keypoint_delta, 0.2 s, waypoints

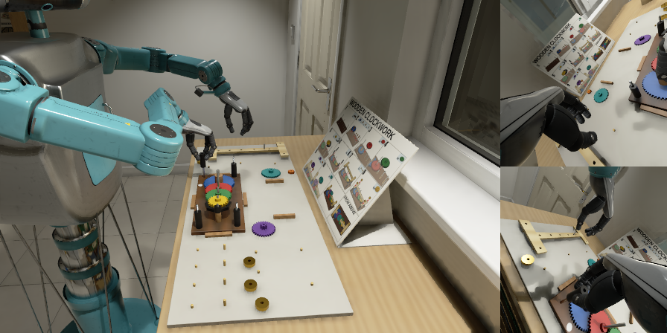R -160 463 992, 4 100 1, 91 -4 41, 8, tips 15 34 124, 23 56 125, 6 57 125. L -49 431 1135, 0 100 0, -93 0 36, 26, tips 15 -26 124, 24 -67 126, 6 -68 125. Base. Camera 564, 0 45 89, 100 1 0

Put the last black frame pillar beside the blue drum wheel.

R500506500507500503493500497t502517494i498490496m500492496 L500500500496500502504500498t500501500i500499500m500499500 B500500500
